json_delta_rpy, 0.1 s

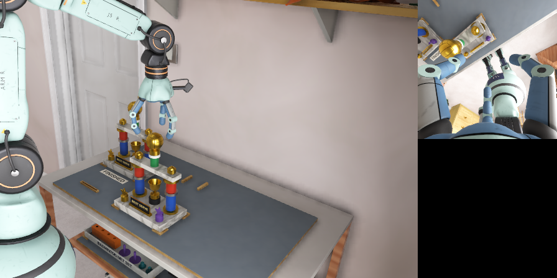R 323 -116 359, 2 2 -100, -90 -44 -3, 88, tips 0 -52 147, 45 26 147, -45 26 147. Base. Camera -352 -782 754, 74 53 -41, 60 -80 6

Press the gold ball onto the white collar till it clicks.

{"arm": {"position": {"x": -7.3, "y": -7.4, "z": 1.8}, "grip": 0.63}}
